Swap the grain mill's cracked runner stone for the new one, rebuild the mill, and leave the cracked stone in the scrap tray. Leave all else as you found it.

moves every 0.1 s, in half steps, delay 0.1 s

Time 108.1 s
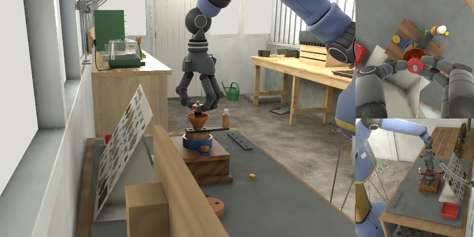C517 R515571514500600500584500445023t500475658i515522660m485520660e564435604

R503496499499396502500
R503496499499394502500e527474470
R503496499500398500500
R503496499500402500500
R503496499500402500500e507494488
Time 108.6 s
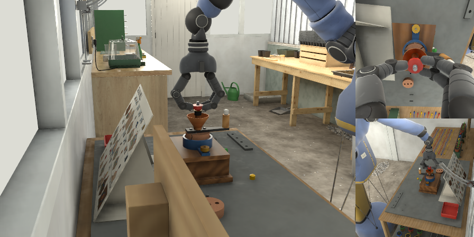C517 R516571514500600500593500537023t500475658i515522660m485520660e572428596

R503496499500402500500e496504499
R503496499498404499500e494506500
R503496499498404499500e496504499
R503496499499402502500e494504498
R503496499499402502500e494506498
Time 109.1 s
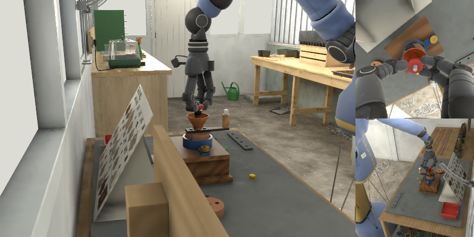C517 R516571514500600500528500596023t500475658i515522660m485520660e572427596

R503496499500402500500e494506498
R503496499500402500500e494506498
R503496499500402500500e494506498
R503496499500402500500e494506498
R503496499500404500500e494506498
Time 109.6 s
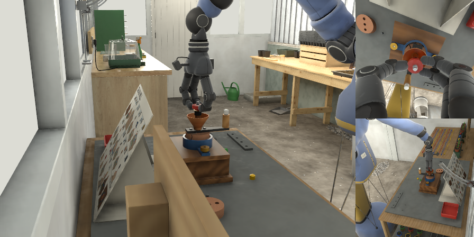C517 R516571514500600500441500581023t500475658i515522660m485520660e572428596

R503496499500406500500e494506498
R503496499500426500500e494506498
R503496497500450500500
R503496497500474500500e494504498
hold
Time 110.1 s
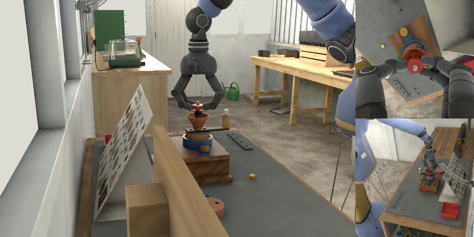C517 R516571514500600500404500527023t500475658i515522660m485520660e573427596

hold
hold
R503496497500504500500t500504498i500496498m500496498e490512504
R503496497500510500500t500501500i500499500m500499500e482520512
R503496497500520500500t500499500i500501500m500501500e470528521
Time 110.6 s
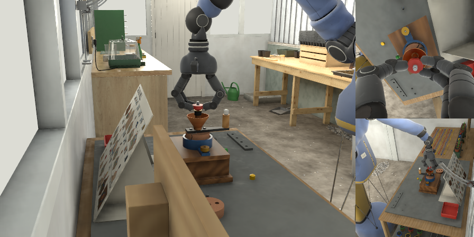C517 R516571514500600500404500527024t500475658i515522660m485520660e571429598

R501498496500534500500t500497500i500503500m500502500e458542531
R501498496502562501500t500496500i500504500m500503500e442560544
R503498499502590501500t500495499i500505499m500506499
R503498499500602500500t500497500i500504500m500506499
R503498497500604500500t500499500i500502500
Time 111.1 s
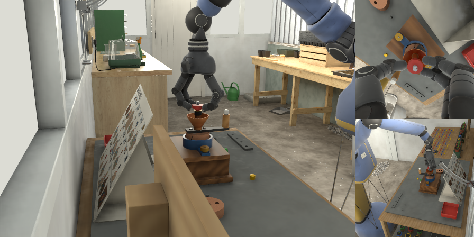C517 R516571514500600500431500573034t500470658i515527660m485525660e560440608

R503498499503604499500t500501500m500502500
R503498499503604499500e475536509
R503498499500602500500t500501500
R503498499500602500500
R502498501502602501500e477532508
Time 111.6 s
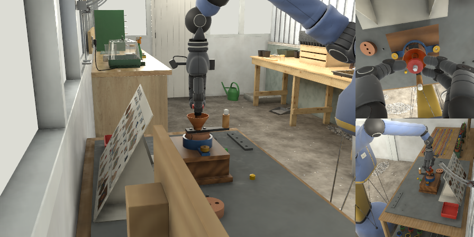C517 R516571514500600500520500598036t500470658i515528660m485529660e554450613

R502498501502602501500
R503498497500600500500
R503498499500598500500e483532506
R502498501502598501500
R503496499500598500500
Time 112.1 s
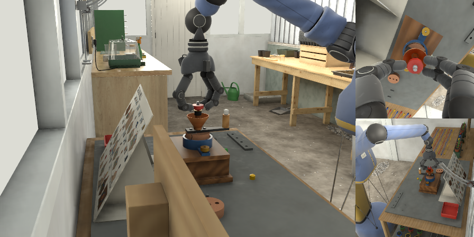C517 R515571514500600500591500542036t500470658i515528660m485529660e549457615

R503498499500598500500e483530506
R502498501501598498500
R504498500501598498500e487526501
R504498500500598500500
R503496499502598501500
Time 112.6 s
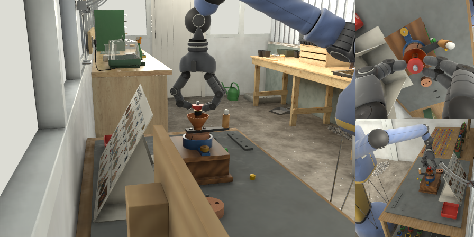C517 R515571514500600500588500453036t500470658i515528660m485529660e546464618

R503498499502598501500e487526501
R503500499500598500500
R505498498500596500500
R504498500500592500500e489524500
R503496499500588500500e501496496
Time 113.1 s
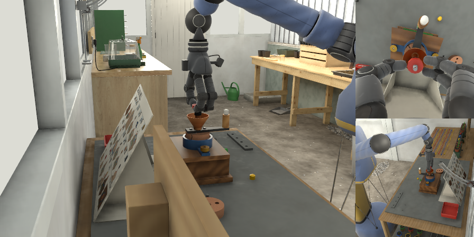C517 R516571514500600500518500402036t500470658i515528660m485529660e543470619

R504496500500586500500e506486496
R505496498500586500500
R504498500500586500500e491518501
R502500501500588500500
R503498499500588500500e504492495
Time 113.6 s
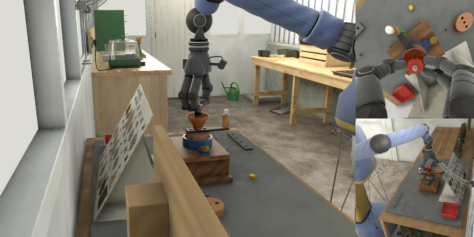C517 R516571514500600500441500419036t500470658i515528660m485529660e542470619

R503498497500572500500e513472490
R506494496500552500500e514468491
R505496498500530500500
hold
hold
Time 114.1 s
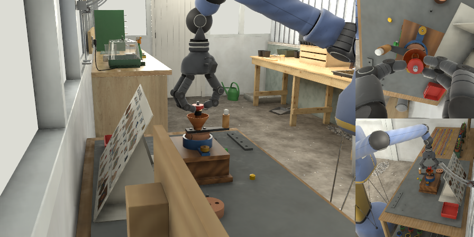C517 R516571514500600500409500458036t500470658i515528660m485529660e545464617

hold
R503496499500496500500t500501500i500498500m500499500e506490496
R503496499500494500500t500505500i500495500m500495500e509480493
R503496497500492500500e509480493
R503496499500486500500i500495500m500495500e509482495
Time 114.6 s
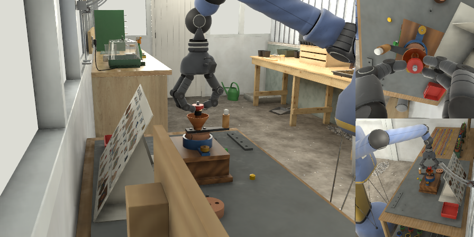C517 R516571514500600500411500455031t500473658i515525660m485526660e547461616

R503496499500474500500t500498500i500495500m500495500
R502498501500460500500i500495500m500495500
R503498499499438502500t500499500i500499500m500501500e509486495
R503496499499416502500t500504498i500498498m500499499
R504496500500406500500t500507497i500496497m500497498
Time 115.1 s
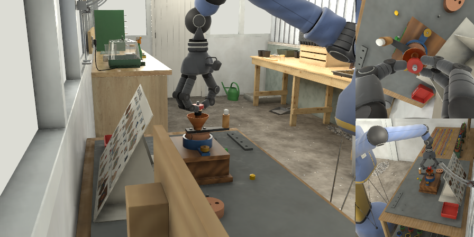C517 R515571514500600500435500424028t500472659i515522661m485522660e550456615

R504498500500410500500t500509496i500493496m500494497
R503496499500412500500
R503496499500408500500t500508497i500493498m500492498
R503496499500402500500e513480488
R503496499500400500500
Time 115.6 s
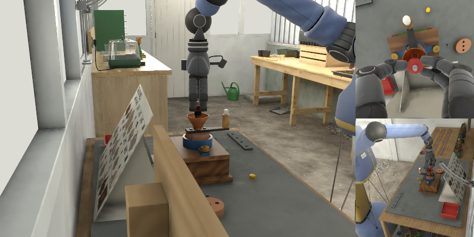C517 R516571514500600500515500401025t500474658i515521659m485522659e553451613

R503496499499398502500e517474483
R503496499499398502500
R503496499500398500500e518472481
R503496499500400500500
R501496498499400502500e521472478
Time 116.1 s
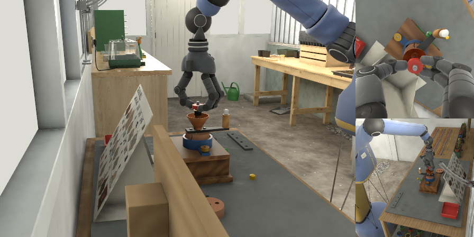C517 R516571514500600500589500454025t500474658i515521660m485522660e558443609

R503496499499398502500
R503496499500398500500
R501496498500398500500e524474473
R503496499499398502500
R503496499499396502500
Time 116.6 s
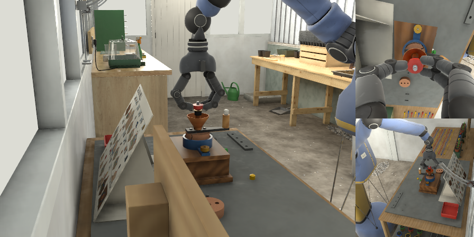C517 R516571514500600500589500545025t500474658i515521660m485522660e566434603

R503496499500396500500e525474469
R503496499500398500500
R503496499499402502500
R503496499497402501500e513488484
R503496499498402499500e501498492
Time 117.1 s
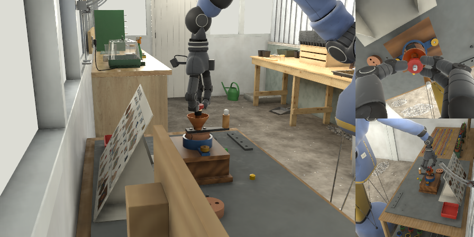C517 R516571514500600500515500599025t500474658i515521660m485522660e572427597

R503496499500404500500e494506498
R503496499500404500500e494506500
R503496499500402500500e496506500
R503496499500402500500e496504499
R504496500500402500500e496504500
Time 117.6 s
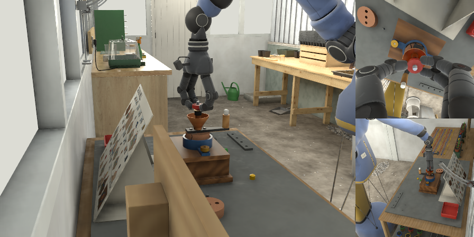C517 R516571514500600500431500573025t500474658i515520660m485522660e573427596

R504496500500420500500e494504500
R503496499500442500500
R503498499500468500500e496506500
R505496498500488500500
R503496499t500507497i500496499m500494497
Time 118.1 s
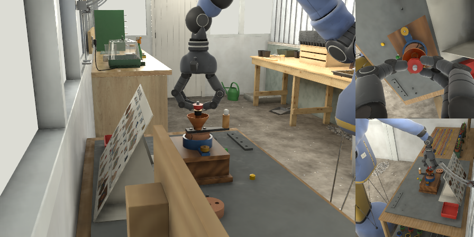C517 R516571514500600500403500526025t500474658i515520660m485522660e573427597

Rt500508496i500495498m500493496
Rt500507497i500496499
Rt500506497i500497499m500495497
Rt500504498m500496498
R503498499500504500500t500501500i500499500m500499500e486512507
R503498499500510500500t500499500i500501500m500501500e479520515
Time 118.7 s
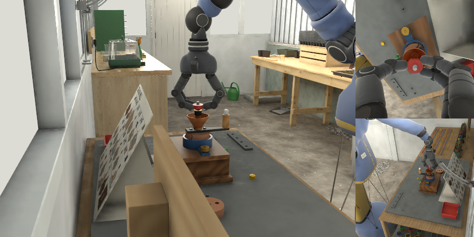C517 R516571514500600500404500527026t500474659i515521660m485522660e572428597

R503498499500520500500t500498500i500502500m500502500e469528524
R503498497500534500500t500497500i500504500m500503500e454544535
R503498497500564500500t500495500i500505500m500504500e444560544
R503500499500590500500t500498500i500506500m500504500
R503498499502602501500i500504500
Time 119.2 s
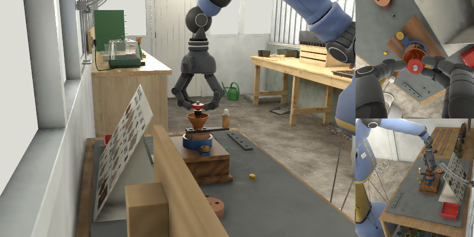C517 R516571514500600499426501568035t500469659i515526661m485527660e562439607

R503496497502602501500t500501500
R503498497502602501500
R503498499500602500500t500501500
R501498498500602500500e474536511
R501498498501604498500
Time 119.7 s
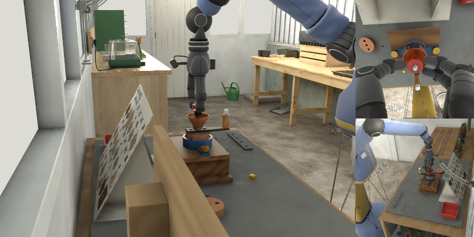C517 R516571514500600500513500599036t500470659i515528661m485528660e555447612

R503498499500604500500
R503498499502600501500e480532507
R503498499502598501500
R503496497500598500500e483530506
R502498501500598500500
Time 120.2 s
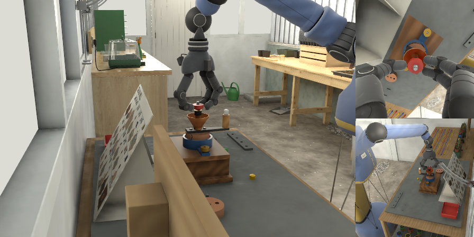C517 R515571514500600500588500548035t500470659i515528661m485528660e550455615

R502496501500598500500
R503498499501598498500e483528504
R503498499501598498500
R504498500502598501500
R504500501502598501500e486528503
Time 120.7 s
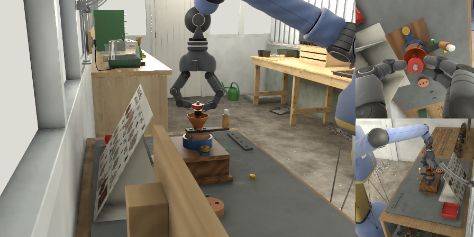C517 R515571514500600500592500460035t500470659i515528661m485528660e546463617

R502498501500598500500
R503498499500598500500
R504498500500598500500e489524500
R505498498500594500500
R505496498500590500500
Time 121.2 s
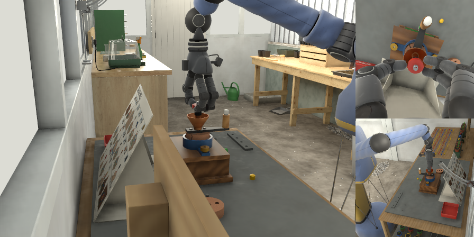C517 R516571514500600500525500403035t500470659i515528661m485528660e543468619

R503496499500588500500e500498496
R503498499501588498500e507486494
R505496498500588500500
R504498500500586500500
R503498499500586500500e494512500
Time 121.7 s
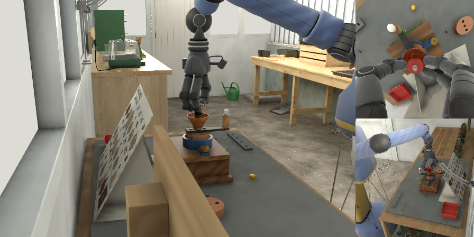C517 R516571514500600500446500416035t500470659i515528661m485528660e543470619

R503498499500586500500e505486493
R505496498502572501500e512472492
R505496498500550500500e512474492
R503496499500526500500
hold
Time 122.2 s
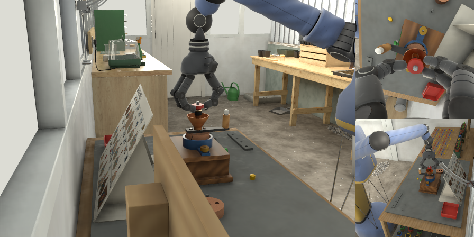C517 R516571514500600500410500457035t500470659i515528661m485528660e545464617

R500498500500502500500
hold
Rt500502500i500497500m500497500
R505498498500496500500t500505500i500494500m500495500e503492497
R504498500500494500500m500495500e509482495
